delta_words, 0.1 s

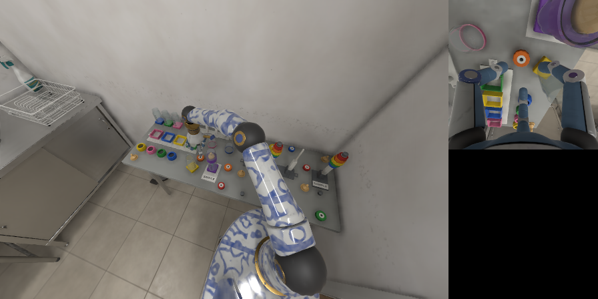R -147 685 508, 1 100 -1, -62 -1 -79, 59, tips 0 -38 147, 32 19 147, -32 19 147. Base. Camera 1592, 0 80 59, 100 0 0

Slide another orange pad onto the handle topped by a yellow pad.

R left 1 down 35 away 1 tipaway 0 open 1t500500500i500500500m500500500
